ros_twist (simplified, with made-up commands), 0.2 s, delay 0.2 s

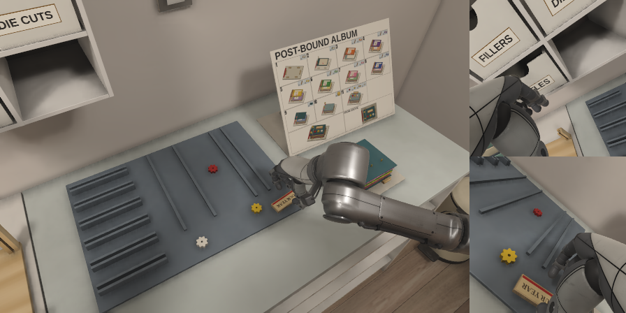R 522 -236 817, 0 -1 -100, 100 -6 0, 24, tips 15 22 122, 17 78 124, 6 47 80, -11 43 71. L 673 251 1166, 0 0 -100, -100 0 0, 104, tips 9 10 133, 25 -112 135, 7 -113 135, -11 -113 131. Base. Camera 253 168 1473, 51 -44 -74, -65 -76 0

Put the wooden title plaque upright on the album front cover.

right_twist: {linear: {x: 0.001, y: -0.002, z: -0.043}, angular: {x: 0.00, y: 0.00, z: 0.00}}
right_gripper: {position: 0.023}
right_thumb: {thumb_x: 0.000, thumb_y: 0.000, thumb_z: 0.000}
right_index: {index_x: 0.000, index_y: 0.000, index_z: 0.000}
right_middle: {middle_x: 0.000, middle_y: 0.000, middle_z: 0.000}
right_ring: {ring_x: 0.000, ring_y: 0.000, ring_z: 0.000}
left_twist: {linear: {x: 0.000, y: 0.000, z: 0.000}, angular: {x: 0.00, y: 0.00, z: 0.00}}
left_gripper: {position: 0.104}
left_thumb: {thumb_x: 0.000, thumb_y: 0.000, thumb_z: 0.000}
left_index: {index_x: 0.000, index_y: 0.000, index_z: 0.000}
left_middle: {middle_x: 0.000, middle_y: 0.000, middle_z: 0.000}
left_ring: {ring_x: 0.000, ring_y: 0.000, ring_z: 0.000}
cmd_vel: {linear: {x: 0.000, y: 0.000}, angular: {z: 0.00}}
